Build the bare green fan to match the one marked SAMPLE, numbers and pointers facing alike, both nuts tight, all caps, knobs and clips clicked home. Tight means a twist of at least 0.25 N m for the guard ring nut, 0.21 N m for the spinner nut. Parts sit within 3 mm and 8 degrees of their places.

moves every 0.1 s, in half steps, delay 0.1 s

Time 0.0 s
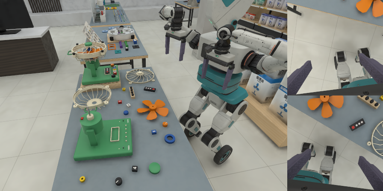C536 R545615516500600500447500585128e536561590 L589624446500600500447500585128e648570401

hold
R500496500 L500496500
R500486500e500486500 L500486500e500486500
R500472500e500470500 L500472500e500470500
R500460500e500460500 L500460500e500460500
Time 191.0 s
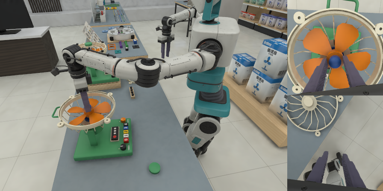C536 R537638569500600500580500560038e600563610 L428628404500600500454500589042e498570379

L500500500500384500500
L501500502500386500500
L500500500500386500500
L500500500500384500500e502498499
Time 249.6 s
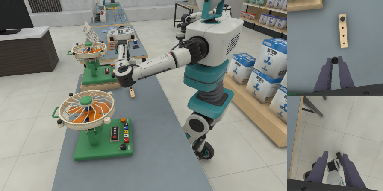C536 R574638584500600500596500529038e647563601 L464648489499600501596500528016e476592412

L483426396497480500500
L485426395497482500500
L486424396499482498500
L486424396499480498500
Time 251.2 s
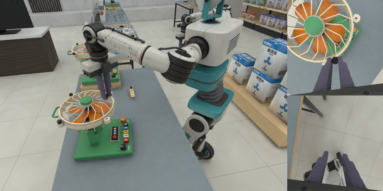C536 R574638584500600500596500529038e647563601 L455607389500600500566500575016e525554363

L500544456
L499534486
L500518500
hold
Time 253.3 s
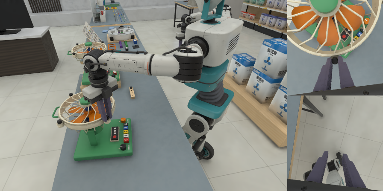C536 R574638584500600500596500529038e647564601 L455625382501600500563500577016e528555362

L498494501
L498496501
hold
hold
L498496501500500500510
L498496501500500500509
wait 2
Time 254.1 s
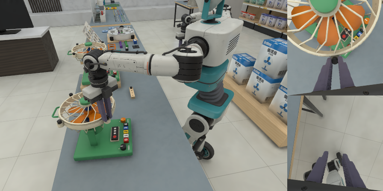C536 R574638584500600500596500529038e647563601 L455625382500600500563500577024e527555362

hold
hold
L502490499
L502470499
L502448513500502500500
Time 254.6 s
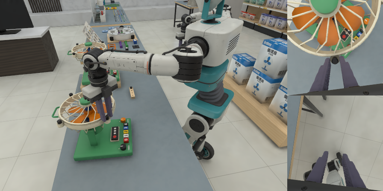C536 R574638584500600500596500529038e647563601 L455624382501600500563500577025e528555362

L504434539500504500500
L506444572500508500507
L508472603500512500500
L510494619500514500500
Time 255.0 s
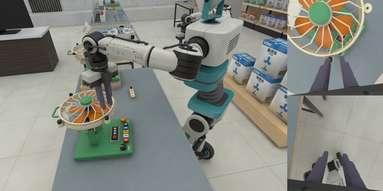C536 R574638584500600500596500529038e647563601 L456611393500600500567500574025e523555364

L511502623502516499500
L510504626503516500500
L509506627507516502500
L509512627511516505500
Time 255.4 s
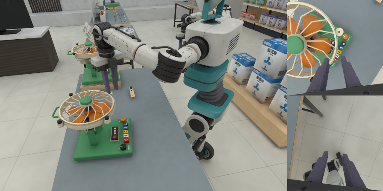C536 R574638584500600500596500529038e647563601 L459611420499600500575501566032e509561369

L510520626516516505500
L510532622512516503500
L511548613502516499500e412588576
L510562609492514496500e411590599
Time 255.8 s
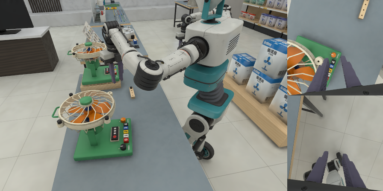C536 R574638583500600500596500529038e647563601 L461617447497600508583498556032e492577381

L511568603486514495500e427570603
L511568601490516497500e445546597
L510568602496516498500e460524584
L507570601500516500500e469522580
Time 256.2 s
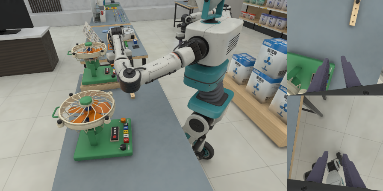C536 R574638584500600500596500529038e647563601 L463629467500600500588499548032e480587398

L507570601501516502500e477534581
L508572603501516502500e484540586
L509572605503516500500
L508570603503516500500
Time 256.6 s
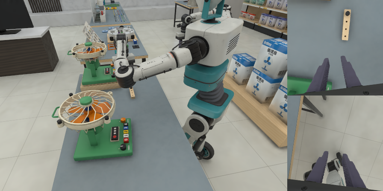C536 R574638584500600500596500529038e647563601 L465647493501600499593500536032e474596423

L508572603503516500500
L508572603503514500500
L509572600503514500500
L506566587502514503500
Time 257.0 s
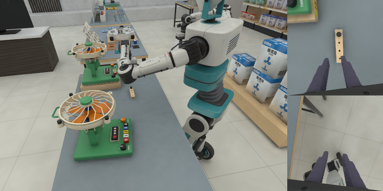C536 R574638584500600500596500529038e647563601 L468662515501600499597499525032e477603444

L504558564502510503500
L501542539503506500500
L499520516
hold
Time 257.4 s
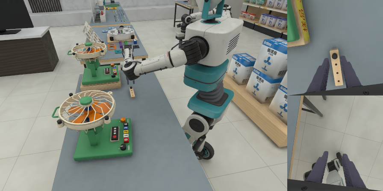C536 R574638584500600500596500529038e647563601 L469672527500600499598500518032e480606453

hold
L498522497500496500500
L498540497500494500500
L499542498
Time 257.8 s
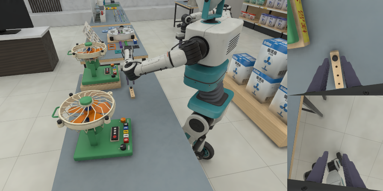C536 R574638584500600500596500529038e647563601 L469674527500600500598500519032e480607453

L500534500
L500520500
hold
hold
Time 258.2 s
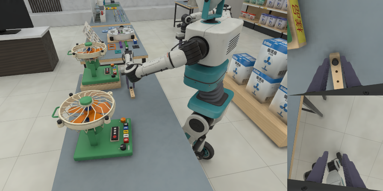C536 R574638584500600500596500529038e647563601 L468682527500600500598500520032e482610454

L500500500500500500468
hold
hold
hold
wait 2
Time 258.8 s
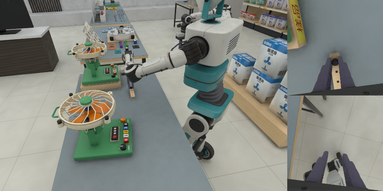C536 R574638584500600500596500529038e647563601 L468682527500600500598500520017e482610454

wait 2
L500476500
L498450494
L492430469500504500500e477468465
L489422441500512500500
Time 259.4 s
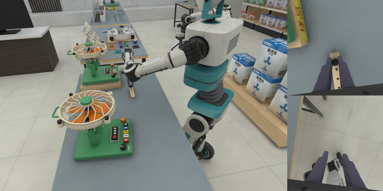C536 R574638584500600500596500529038e647563601 L468675526500600500598500520016e479606450

L486424416499520498500
L484428403499526498500
L482428397499530498500
L482428397499530498500
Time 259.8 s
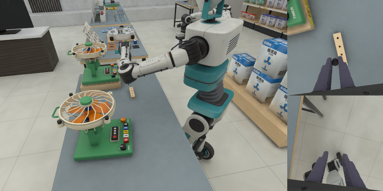C536 R574638584500600500596500529038e647563601 L465660510499600501600501507016e475601436

L482428397497530500500
L482428397497530500500
L482428397498530497500
L481428395498530497500
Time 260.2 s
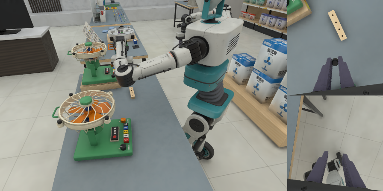C536 R574638584500600500596500529038e647563601 L461642485499600501598501482016e476590410

L480428398499532498500
L481428400500532500500
L480428398501530502500
L480430398502528503500
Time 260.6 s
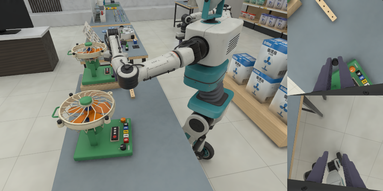C536 R574638584500600500596500529038e647563601 L456626463499600501591501459016e483581393

L481432400506528505500
L480438401508528507500
L482464401498524501500
L487494411487516492500
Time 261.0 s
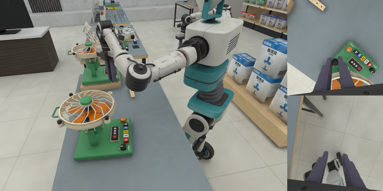C536 R574638583500600500596500529038e647563601 L452612440496600506580507441016e494573378

L491518447487508492500
L495528484
L502520499
L501506502
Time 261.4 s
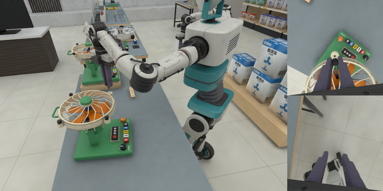C536 R574638584500600500596500529038e647563601 L450616431501600500577499436016e496573377

hold
hold
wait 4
L498514501
L498528501500500503500
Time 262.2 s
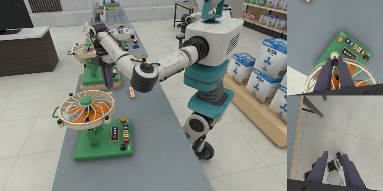C536 R574638584500600500596500529038e647563601 L450616431500600500577500436016e496573377

L498528501
L500522500
L500526500
L500532500
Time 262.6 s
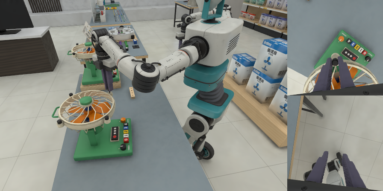C536 R574638584500600500596500529038e647563601 L450621431499600500577500436016e497572376

L500528500
L500518500
L498518501
hold
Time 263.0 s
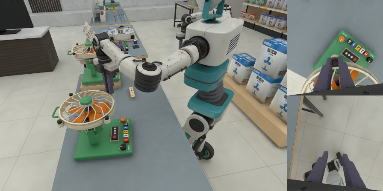C536 R574638584500600500596500529038e647563601 L450625431498600500577501437016e498572375

hold
L498506501
L498496501
L498494501
hold
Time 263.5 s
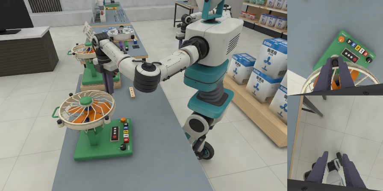C536 R574638583500600500596500529038e647563601 L450625431500600499577500436016e498572375

hold
L498496501
hold
hold
L498498501500500500510
L498498501500500500509
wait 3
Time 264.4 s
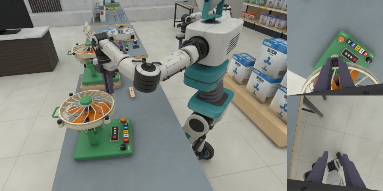C536 R574638584500600500596500529038e647563601 L450625431500600500577500436016e498572375

hold
hold
hold
L502488499
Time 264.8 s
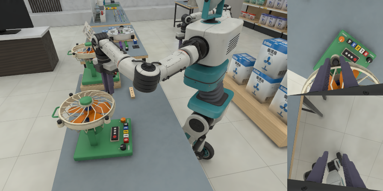C536 R574638584500600500596500529038e647563601 L450625431499600500577500436025e498572375

L502468499
L507456520504504502500
L518456551508510504500
L531470579509518506525
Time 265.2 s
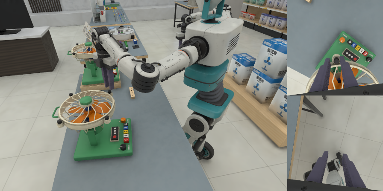C536 R574638583500600500596500529038e647563601 L452617436498600503575504434025e496573377

L539490598507528502500
L542504605506536501500e451522551
L542508605504538499500e451520558
L544508601499538498500e445520577
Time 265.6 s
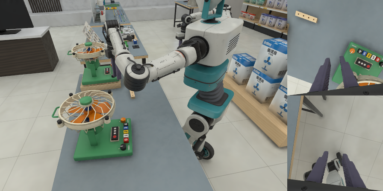C536 R574638584500600500596500529038e647563601 L461616459497600508556508418044e486577388

L544510597492536496500e442516594
L537514584490532497500e453500591
L527518564492524499500e470488564
L518514539494514499500e484486536
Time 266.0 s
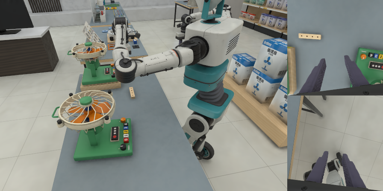C536 R574638584500600500596500529038e647563601 L469619477500600501535500406050e476578406

L507506517
hold
L499502498
hold
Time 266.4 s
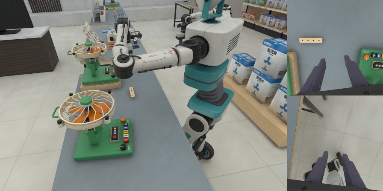C536 R574638584500600500596500529038e647563601 L470620479500600500533500406050e475577409

hold
hold
hold
hold
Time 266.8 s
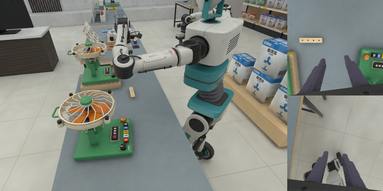C536 R574638584500600500596500529038e647563601 L470620479500600500533500406050e475577408

hold
hold
hold
hold
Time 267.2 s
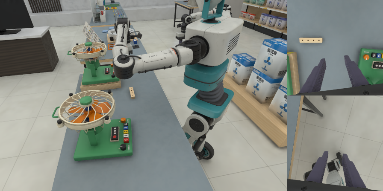C536 R574638584500600500596500529038e647563601 L470620479500600500533500406050e475577408

done
